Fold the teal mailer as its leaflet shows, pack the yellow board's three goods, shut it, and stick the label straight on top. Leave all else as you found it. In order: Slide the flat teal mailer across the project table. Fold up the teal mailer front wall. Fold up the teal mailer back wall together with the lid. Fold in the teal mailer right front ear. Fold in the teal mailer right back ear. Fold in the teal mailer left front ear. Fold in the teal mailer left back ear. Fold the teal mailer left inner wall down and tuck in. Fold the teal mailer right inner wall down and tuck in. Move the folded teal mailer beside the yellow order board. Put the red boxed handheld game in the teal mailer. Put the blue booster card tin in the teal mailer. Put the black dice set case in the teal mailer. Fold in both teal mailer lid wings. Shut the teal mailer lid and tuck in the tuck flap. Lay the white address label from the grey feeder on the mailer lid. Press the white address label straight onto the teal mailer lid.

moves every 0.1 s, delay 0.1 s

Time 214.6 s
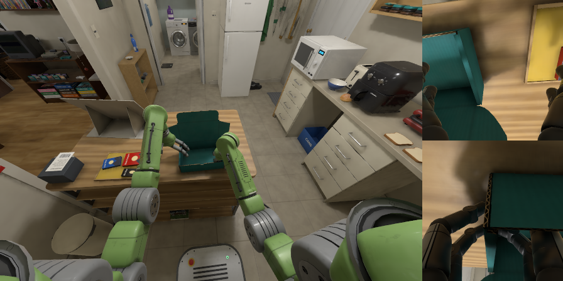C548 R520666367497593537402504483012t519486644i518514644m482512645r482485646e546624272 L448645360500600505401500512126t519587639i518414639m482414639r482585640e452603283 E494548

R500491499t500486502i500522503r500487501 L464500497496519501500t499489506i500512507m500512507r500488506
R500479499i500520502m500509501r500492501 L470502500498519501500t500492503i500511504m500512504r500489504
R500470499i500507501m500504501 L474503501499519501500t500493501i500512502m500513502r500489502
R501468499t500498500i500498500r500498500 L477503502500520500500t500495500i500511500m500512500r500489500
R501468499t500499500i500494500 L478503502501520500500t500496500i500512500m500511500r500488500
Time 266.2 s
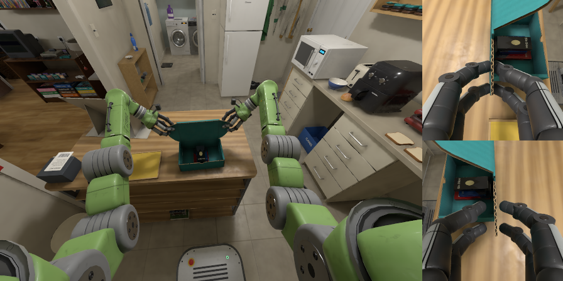C549 R525627391434574490487502599014t519486647i518516647m482516647r482484647e560588320 L452627382567574507513498401000t518504646i518492646m482492645r482504645e434584304 E494548

Rt500505500i500495500m500495500r500505500
Rt500505500i500495500m500495500r500505500
Rt500505500i500494500m500494500r500505500
Rt500505500i500499500m500500499r500505500
Rt500501500m500501500r500505500
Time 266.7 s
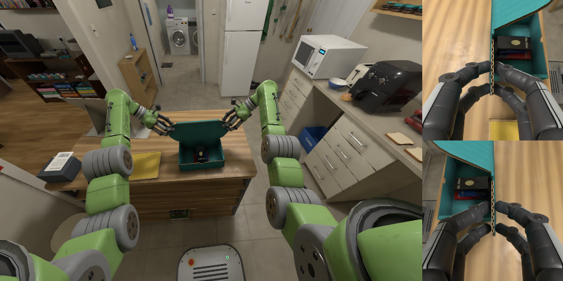C549 R525627391434574490487502599001t519493647i518510647m482510647r482491647e560588320 L452627382567574507513498401000t518504646i518492646m482492645r482504645e434584303 E494548

Rt500507496i500488494m500488495r500509495
Rt500519489i500469482m500469483r500526484
Rt500529480i500456468m500456468r500538470 Lt500467476r500463472
Rt500532477i500456465m500456465r500541466
hold
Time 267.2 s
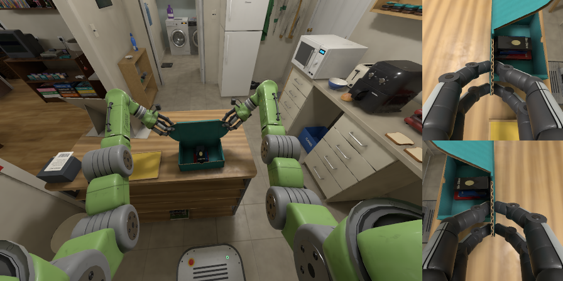C549 R524627391434574490487501599000t519495646i518507646m482507646r482495645e560589320 L452627382567574507513498401000t518504646i518492646m482492645r482504645e434584303 E494548

Ri500457466
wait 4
R501499499
hold
hold
hold
R501499495500508500500 L501499495500492500500
R501499492500516500500 L502499492500485500500
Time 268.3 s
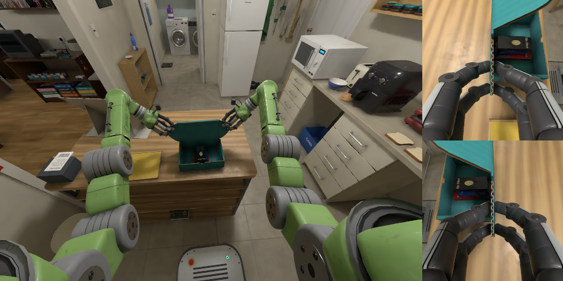C549 R524627391434574491488501599000t519495646i518507646m482507646r482495645e560590318 L452627382567574508514498401000t518504646i518492646m482492645r482504645e435586302 E494548

R501498489500519500500 L502498488501481501500
R500498488500519500500 L503498488501481501500
R500499489501519500500 L503499490501481500500
R499500490501519500500 L503500492501481500500
R498500491501519500500 L504500492501481500500
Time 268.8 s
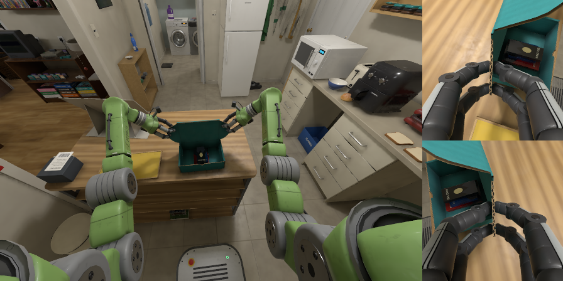C548 R524627388435574515522500597000t519495646i518507646m482507646r482495645e558603303 L454627379559574531546500411000t518504646i518492646m482492645r482504645e440597286 E494548

R497499491501518501500 L505499491501481500500
R496499490501519501500 L506499490502481499500
R496499489502519501500 L506500491502481499500i500545462m500542467r500464473
R496500490502519501500r500540468 L507500491502481499500
R495500491502519501500 L507500492503482500500
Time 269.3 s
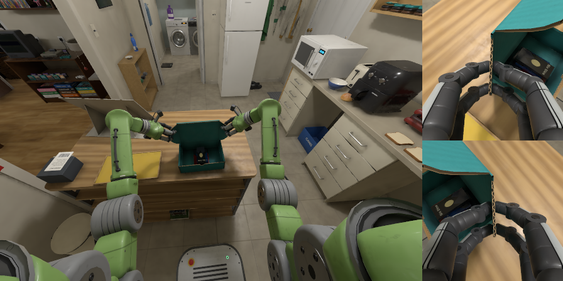C548 R523627384444574538554498584000t519495646i518507646m482507646r482495645e555613288 L456627375545574551573502432000t518504646i518492646m482492645r482504645e447605271 E494548

R494501491502519502500 L508501493503481499500
R494501491503519502500 L508501493503481499500
R493501491503519502500 L509501493504481499500
R493501491503518502500 L509501493504482499500
R492501491504518503500 L509501493504482498500
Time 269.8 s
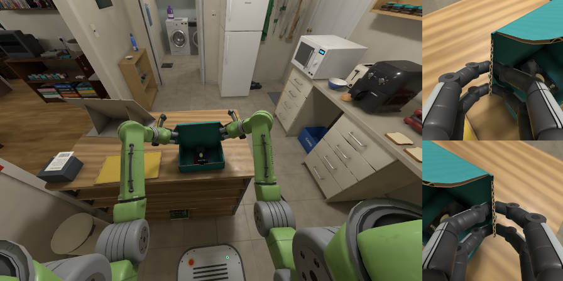C548 R521628381459570558579496561000t519495646i518507646m482507646r482495645e551620275 L459628373525570567592504461000t518504646i518492646m482492645r482504645e453610257 E494548

R492502492504519503500 L509501494504481498500
R491502493504519503500 L510502495505481498500
R491503493504518503500 L510503495505482498500
R491503493504518504500 L510503496505482497500
R491503494504518504500 L510503496505481497500
